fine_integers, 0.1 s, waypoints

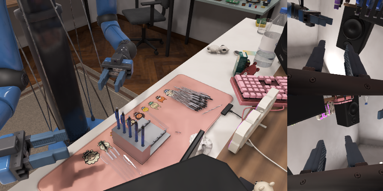R 465 -297 986, 50 87 0, -87 50 1, 40. L 384 -82 987, 50 -87 0, 87 50 0, 40. Base. Camera 792 -404 1375, -50 58 -64, 76 65 1
46494,-29721,98579,-8108,14153,8182,4002,38397,-8241,98703,8138,14101,-8162,4005,0,0,0

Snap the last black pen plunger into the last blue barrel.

done
